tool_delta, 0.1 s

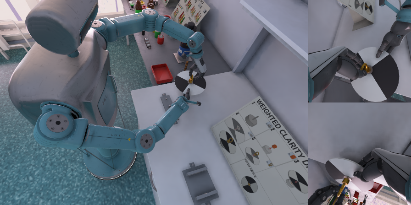R 250 774 611, 36 -1 93, 0 100 1, 0, tips 15 36 123, 21 49 124, 4 50 124. L 274 708 677, -21 97 14, -82 -25 52, 16, tips 15 -31 125, 21 -62 126, 4 -61 125. Base. Camera 825, 4 83 56, 100 -5 0

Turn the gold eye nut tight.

R501501500500500500500t504531485i497475485m500492496 L500499501500485557497t498498499i500501500m500499500 B500500500
